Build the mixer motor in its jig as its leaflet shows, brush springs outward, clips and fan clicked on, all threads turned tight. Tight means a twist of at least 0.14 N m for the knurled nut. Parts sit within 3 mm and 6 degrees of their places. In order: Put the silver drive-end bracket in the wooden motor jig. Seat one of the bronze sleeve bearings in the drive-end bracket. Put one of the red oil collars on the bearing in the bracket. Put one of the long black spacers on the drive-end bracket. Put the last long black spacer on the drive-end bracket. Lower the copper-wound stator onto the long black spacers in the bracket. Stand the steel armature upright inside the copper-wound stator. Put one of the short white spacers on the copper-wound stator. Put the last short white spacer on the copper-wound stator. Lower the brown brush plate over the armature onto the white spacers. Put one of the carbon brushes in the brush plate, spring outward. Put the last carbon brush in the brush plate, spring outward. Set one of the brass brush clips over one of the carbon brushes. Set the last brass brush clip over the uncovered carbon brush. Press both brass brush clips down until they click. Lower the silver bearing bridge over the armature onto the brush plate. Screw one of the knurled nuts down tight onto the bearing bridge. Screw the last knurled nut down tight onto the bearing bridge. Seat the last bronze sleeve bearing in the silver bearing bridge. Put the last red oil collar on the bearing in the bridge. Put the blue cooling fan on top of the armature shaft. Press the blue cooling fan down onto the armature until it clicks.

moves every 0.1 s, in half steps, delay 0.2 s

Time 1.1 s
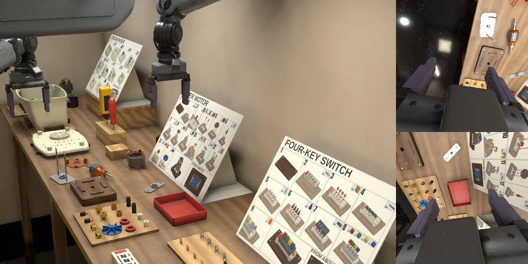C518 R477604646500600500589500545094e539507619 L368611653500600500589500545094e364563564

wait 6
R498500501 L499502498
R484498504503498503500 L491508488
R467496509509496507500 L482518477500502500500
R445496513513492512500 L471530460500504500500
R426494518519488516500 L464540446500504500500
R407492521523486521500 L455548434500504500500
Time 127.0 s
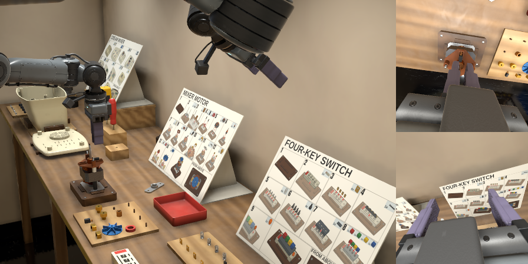C518 R538560546566565536541509409094e516516444 L420633648500600501533501406013e365563583

L501520440498596502500
L503532440500598500500
R500500500 L501540438500598500500
L501544438498600500500
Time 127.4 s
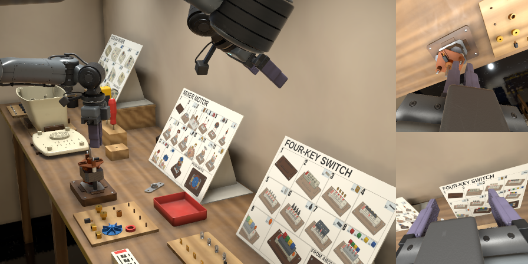C518 R538560546566565536541509409094e516516444 L421636636500600501465501406018e357562586

L503546438498600500500
L501548438498598500500
L501548438498598500500
L501546440498598498500
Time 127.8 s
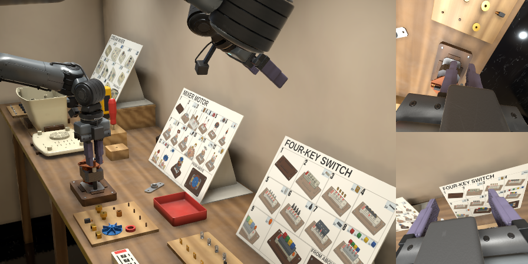C518 R538560546566565536541509409094e516515444 L421646622500600501410500457020e348557600

L501546440500598498500
L501546438500598500500
L503544438500598500500e529494527
L503544442498596500500e533498520
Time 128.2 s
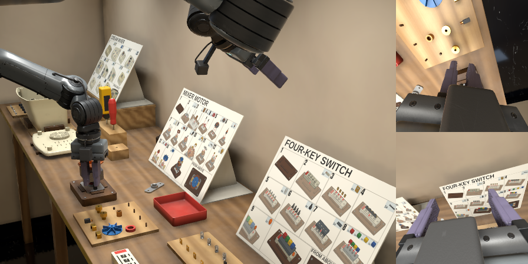C518 R538560546567565536541509409094e516515444 L421656608500600500405500531020e350553610

L500542448498586500500
L502538458500574498500
L501532470500552498500
L501524480500530500500
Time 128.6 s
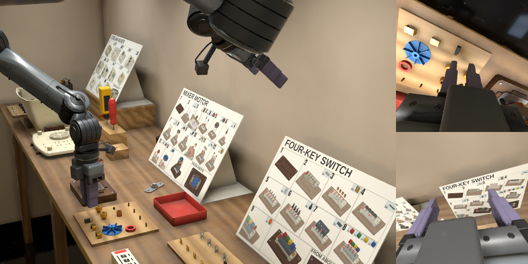C518 R538560546567565536541509409094e516516444 L422666597500600500444500583020e358553614

L500512490500512500500
L500504498
L500500502500500500500
L500500500
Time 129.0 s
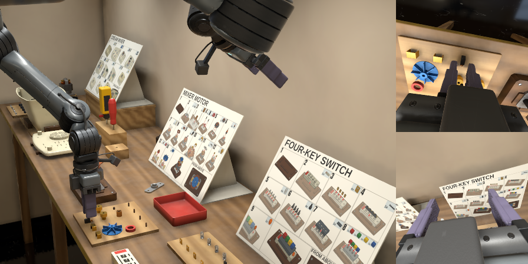C518 R538560546566565536541509409094e516516444 L422669594500600500456500590020e361553614

L500502500
L500508500
L500516500
L500518500
L500514498
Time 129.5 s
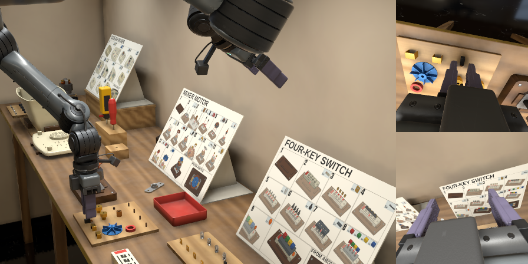C518 R538560546566565536541509409094e516516444 L422670594500600500456500590020e362554613

L500508500
hold
hold
L500500500500500500480
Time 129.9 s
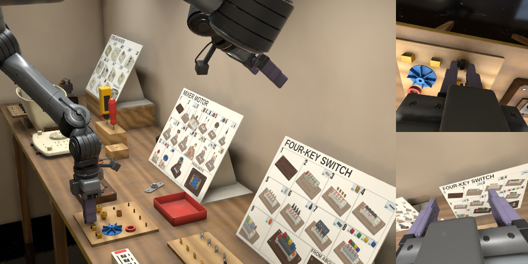C518 R538560546567565536541509409094e516516444 L422673594500600500456500590020e363554612

hold
hold
hold
hold
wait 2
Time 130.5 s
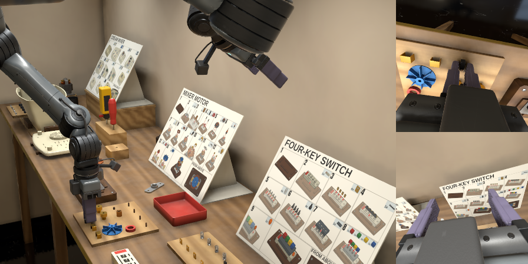C518 R538560546566565536541509409094e516516444 L422673594500600500456500590007e363554612

hold
L500484500
L500468502500496500500
L495466512498478500500
L493470522498458500500
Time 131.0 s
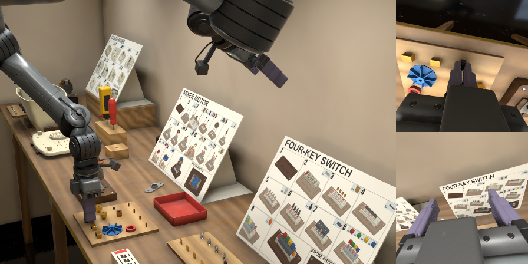C518 R538560546566565536541509409094e516516444 L422671594500600500456500590007e361553614

L490472532498442498500
L490472536498432498500
L490472538498430498500e455498484
L492472538498430496500e457500480
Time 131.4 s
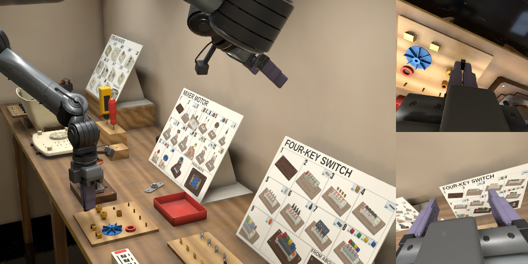C518 R538560546566565537541509409094e516516444 L420664599501600499427502569007e352552613

L490472538498430496500e461498480
L490472542498428496500
L490472540500430496500
L490472540500430498500
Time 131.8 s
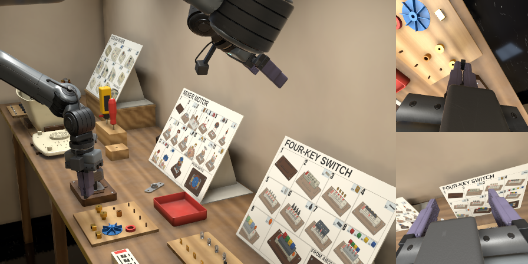C518 R538560546566565537541509409094e516515444 L418657608505600499402505521007e343552609

L490472540500428498500
L490472540502430496500
L490472538502430496500e480508459
L490472538502430498500
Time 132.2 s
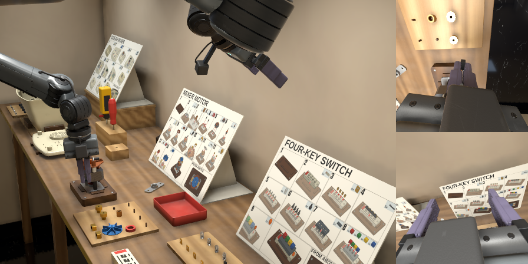C518 R538560546566565537541509409094e516515444 L416651617507600502406507466007e337552603

L488472539502428498500
L488472541504428498500
L488474539504430498500
L490472540504430498500
